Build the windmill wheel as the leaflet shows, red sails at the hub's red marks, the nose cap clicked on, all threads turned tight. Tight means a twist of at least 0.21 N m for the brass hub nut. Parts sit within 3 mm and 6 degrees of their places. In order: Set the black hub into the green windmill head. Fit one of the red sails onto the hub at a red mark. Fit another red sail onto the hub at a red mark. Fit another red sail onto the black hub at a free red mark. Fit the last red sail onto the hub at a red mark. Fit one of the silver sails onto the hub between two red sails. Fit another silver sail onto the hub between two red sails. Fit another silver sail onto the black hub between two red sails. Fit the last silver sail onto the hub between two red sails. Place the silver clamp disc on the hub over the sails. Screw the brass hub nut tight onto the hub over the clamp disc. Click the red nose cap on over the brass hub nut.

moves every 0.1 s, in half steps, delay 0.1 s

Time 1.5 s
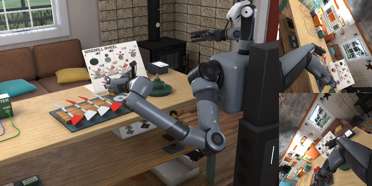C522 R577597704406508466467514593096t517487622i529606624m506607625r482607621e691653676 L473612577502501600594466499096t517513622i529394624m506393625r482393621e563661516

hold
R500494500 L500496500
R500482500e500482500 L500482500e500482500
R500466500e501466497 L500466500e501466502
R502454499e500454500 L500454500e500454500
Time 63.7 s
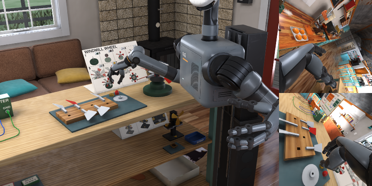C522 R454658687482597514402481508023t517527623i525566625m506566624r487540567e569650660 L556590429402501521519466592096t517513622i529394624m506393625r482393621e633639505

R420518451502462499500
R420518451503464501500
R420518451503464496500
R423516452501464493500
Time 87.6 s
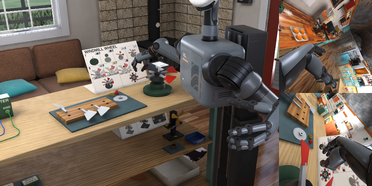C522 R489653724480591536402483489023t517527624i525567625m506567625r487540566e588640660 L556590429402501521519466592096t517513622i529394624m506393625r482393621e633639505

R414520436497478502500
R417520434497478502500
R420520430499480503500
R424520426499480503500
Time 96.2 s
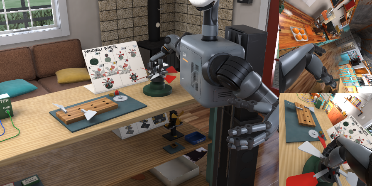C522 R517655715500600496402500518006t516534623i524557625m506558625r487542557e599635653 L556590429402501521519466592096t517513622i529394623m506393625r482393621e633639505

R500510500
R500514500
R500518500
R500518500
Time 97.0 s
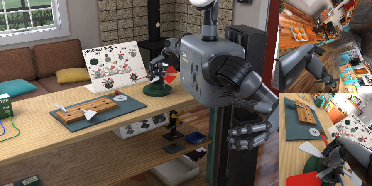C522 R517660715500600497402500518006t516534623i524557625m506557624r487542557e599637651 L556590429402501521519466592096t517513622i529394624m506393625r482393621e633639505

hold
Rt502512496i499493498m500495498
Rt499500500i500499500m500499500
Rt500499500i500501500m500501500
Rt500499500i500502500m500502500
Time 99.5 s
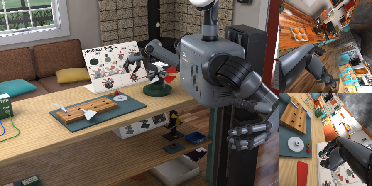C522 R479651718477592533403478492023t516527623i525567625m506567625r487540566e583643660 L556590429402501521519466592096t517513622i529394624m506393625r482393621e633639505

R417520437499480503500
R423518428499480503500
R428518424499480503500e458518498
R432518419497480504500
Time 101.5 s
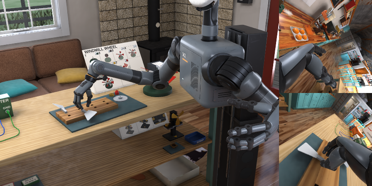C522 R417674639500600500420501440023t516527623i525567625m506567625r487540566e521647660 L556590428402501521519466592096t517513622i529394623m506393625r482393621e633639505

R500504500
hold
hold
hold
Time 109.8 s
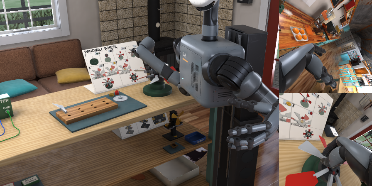C522 R505656732500600500517500599006t517534623i524557625m506557624r486543556e559655656 L556590429402501521519466592096t517513622i529394624m506393625r482393621e633639505

R499520498
R500516500
R500510500
hold
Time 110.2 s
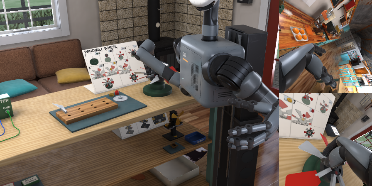C522 R505660732500600500516500599006t517534623i524557625m506557624r486543556e561655654 L556590429402501521519466592096t517513622i529394624m506393625r482393621e633639505

hold
R500502500t502517495i499491497m500491496
Rt501506499i500497499m500497499
Rt500499500i500501500m500501500
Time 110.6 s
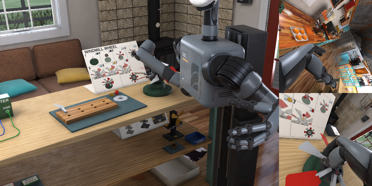C522 R505660732500600500516500599007t517534624i524557625m506557624r486543556e561655654 L556590429402501521519466592096t517513622i529394624m506393625r482393621e633639505

Rt500499500i500501500m500501500
Rt500498500i500502500m500502500
Rt500498500i500502500m500502500
Rt500496499i501506499m500505500r500499502
Rt500497499i500505499m500506500r500499505
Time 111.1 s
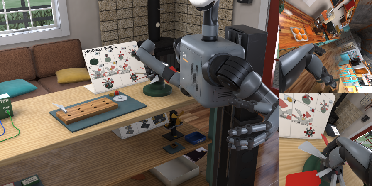C522 R505660732500600500516500599012t517531624i525560625m506559624r486543556e561655654 L556590429402501521519466592096t517513622i529394624m506393625r482393621e633639505

Rt500499500i500503500m500506501r500499505
Rr500499505
R500498500m500504501r500499505
R500486500m500503501r500499505
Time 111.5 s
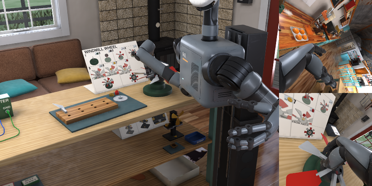C522 R505660731500600500516500599019t517529624i525564625m506564624r487541562e561655654 L556590429402501521519466592096t517513622i529394624m506393625r482393621e633639505

R497470499500498500500t500498500i500502500m500505501
R480458488503494501500m500501500
R460458477506490503500i500502500
R443472468513482507500m500498500
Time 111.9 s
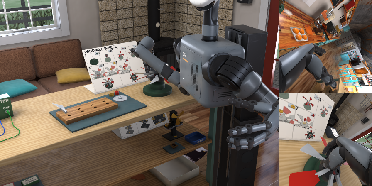C522 R502653730500600502513498599023t517528624i525566625m506568625r487541566e559655656 L556590429402501521519467592096t517513622i529394624m506393625r482393621e633639505

R435490461517474509500m500499500
R439502461518470508500e519508480
R446506464518468508500e528506480
R448508465517468509500e528504480
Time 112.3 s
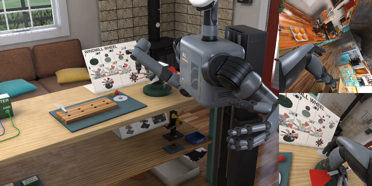C522 R489651722493599514494486599023t517527624i525566625m506567625r487541566e559656654 L556590429402501521519466592096t517513622i529394623m506393625r482393621e633639505

R447508463516468507500
R446510461515466506500
R445508459512464505500
R444510458507464501500
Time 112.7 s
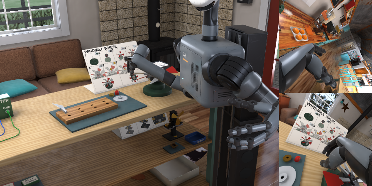C522 R477653714484596522471474592023t517527624i525566625m506567625r487541566e565657650 L556590429402501521519466592096t517513622i529394624m506393625r482393621e633639505

R442510457503464498500
R442508457503464498500e500492516
R441508455503462498500
R442510454504462495500
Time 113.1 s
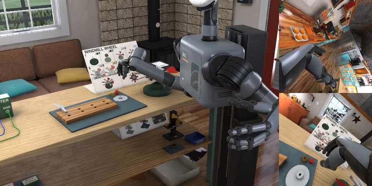C522 R464655705479596521447471580023t517527624i525566625m506567625r487541566e565656651 L556590429402501521519466592096t517513622i529394624m506393625r482393621e633639505

R442510454504464495500
R443508456503464498500
R443508456503462498500
R442508454505462497500
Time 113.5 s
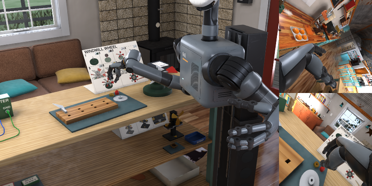C522 R451657695477596518426471561023t517527624i525566625m506567625r487541566e562654655 L556590429402501521519466592096t517513622i529394624m506393625r482393621e633639505

R442508454505464497500
R444508453503464498500
R444508453504462500500
R442508454506462499500e472482532
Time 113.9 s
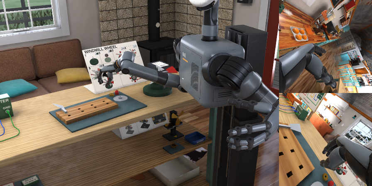C522 R438659685475596515412471537023t517527624i525566625m506567625r487541566e557652660 L556590429402501521519466592096t517513622i529394624m506393625r482393621e633639505

R442508454506464499500
R444508453506464499500
R444508453506462499500
R444508453506462499500
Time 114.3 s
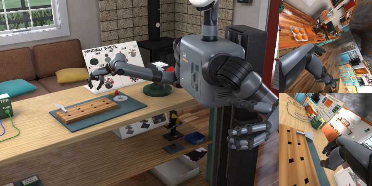C522 R426661674472595513405471509023t517527624i525566625m506567625r487541566e550648667 L556590429402501521519466592096t517513622i529394623m506393625r482393621e633639505

R442508454505464497500
R441508452504464495500
R444508453504464491500
R446508457502466487500
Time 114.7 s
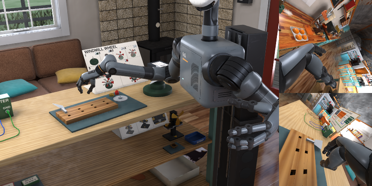C522 R413662664472596509405474482023t517527624i525566625m506567625r487541566e538643672 L556590429402501521519466592096t517513622i529394624m506393625r482393621e633639505

R447508459500468484500
R448506460498468480500
R446508461498468480500
R445510459498468480500
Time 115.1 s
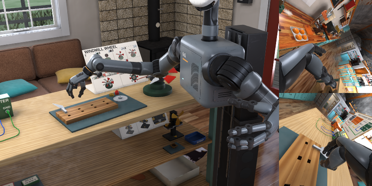C522 R402664655484599504410487459023t517527624i525566625m506567625r487541566e521635673 L556590429402501521519466592096t517513622i529394623m506393625r482393621e633639505

R444516458497472479500
R445524459496478481500
R451532461498484488500
R469532474499490494500
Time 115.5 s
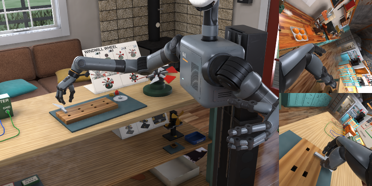C522 R391669646498600500419499442023t517527624i525566625m506567625r487541566e501628664 L556590429402501521519466592096t517513622i529394624m506393625r482393621e633639505

R487528489
R497518499
hold
R500502500
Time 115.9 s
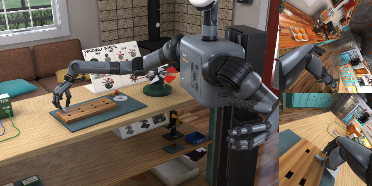C522 R388674644500600500420500439023t517527624i525566625m506567625r487541566e494626658 L556590429402501521519466592096t517513622i529394624m506393625r482393621e633639505

hold
hold
hold
hold
R500506500
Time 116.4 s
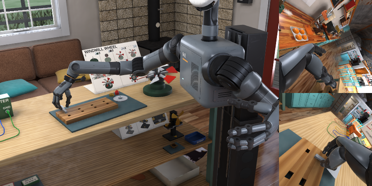C522 R388674644500600500420500440023t517527624i525566625m506567625r487541566e494626658 L556590429402501521519466592096t517513622i529394623m506393625r482393621e633639505

R500514500
R500518500
R501516502
R501514502
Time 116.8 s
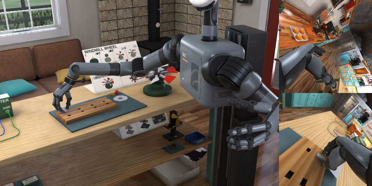C522 R388677644500600500420500440023t517527624i525566625m506567625r487541566e494627657 L556590429402501521519466592096t517513622i529394623m506393625r482393621e633639505

R500512500
hold
hold
Rt500503500i500497500m500496500
Rt500505500i500495500m500494500
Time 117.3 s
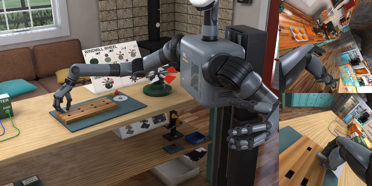C522 R388679644500600500420500440023t517527624i525566625m506567625r487541566e494628656 L556590429402501521519466592096t517513622i529394624m506393625r482393621e633639505

Rt500506500i499495500
Rt500506500i499494500m500494500
Rt500506500i499494500m500494500
Rt500506500i499494500m500494500
